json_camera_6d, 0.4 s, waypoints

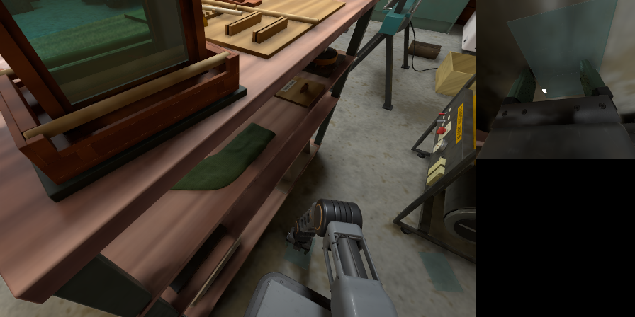R 273 405 1008, 2 68 74, 88 33 -33, 78. Base. Head 28 48. Camera 1038, 0 -67 -74
{"arm": {"position": [0.273, 0.405, 1.008], "rotation": [0.466, -0.658, 0.591, 0.884, 0.330, -0.330], "gripper": 0.078}, "base": [0.000, 0.000, 0.000], "head": [0.490, 0.838]}

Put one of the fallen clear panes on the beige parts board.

{"arm": {"position": [0.274, 0.409, 1.013], "rotation": [0.466, -0.659, 0.591, 0.884, 0.330, -0.330], "gripper": 0.078}, "base": [0.000, 0.000, 0.000], "head": [0.476, 0.838]}
